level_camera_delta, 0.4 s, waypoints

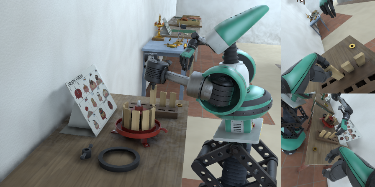R 332 487 2016, 0 100 1, -63 1 -77, 28, tips 15 26 125, 23 69 125, 6 68 125, -10 40 66, -21 39 60. L 97 541 1747, 0 100 0, -12 0 -99, 7, tips 16 -42 124, 21 -65 127, 3 -63 126, -10 -40 67, -22 -39 60. Base. Camera 697, 1 32 95, 100 -4 0

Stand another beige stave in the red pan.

R500500500500500500501t500500500i500500500r500501500l500500499 L468468433500483500493t500488496i500505499m500506498r500499500l500500500 B500500500
